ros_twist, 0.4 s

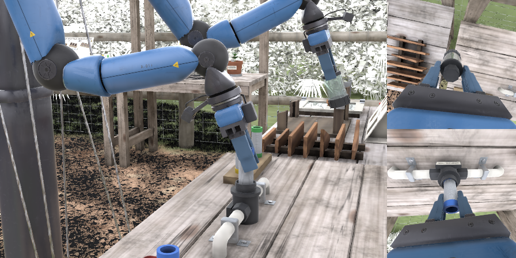R 571 -64 124, 35 11 -93, -29 96 0, 30. L 617 440 255, 31 13 -94, 14 -99 -9, 51. Base. Camera 913 -959 402, -45 87 -21, 89 46 -1

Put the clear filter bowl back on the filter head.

right_twist: {linear: {x: 0.000, y: 0.000, z: -0.014}, angular: {x: 0.00, y: 0.00, z: 0.00}}
right_gripper: {position: 0.062}
left_twist: {linear: {x: 0.000, y: 0.000, z: 0.000}, angular: {x: 0.00, y: 0.00, z: 0.00}}
left_gripper: {position: 0.037}
cmd_vel: {linear: {x: 0.000, y: 0.000}, angular: {z: 0.000}}
